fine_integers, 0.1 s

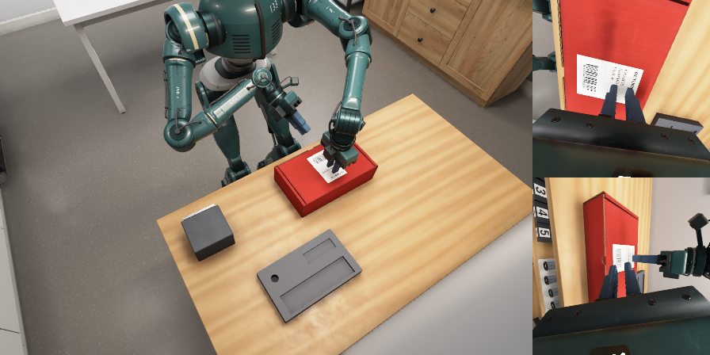R 427 -8 949, 77 32 -56, 51 22 83, 13. L 572 4 909, -5 1 -100, 100 0 -5, 16. Base. Camera 971 -467 1730, -48 28 -83, 51 86 -1
42656,-781,94852,13217,19839,10566,1311,57181,420,90923,-21909,-21987,415,1553,0,0,0

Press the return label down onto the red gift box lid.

41242,-834,96427,13133,21485,9770,1368,57250,120,89395,-21933,-22038,356,1553,-1,3,0
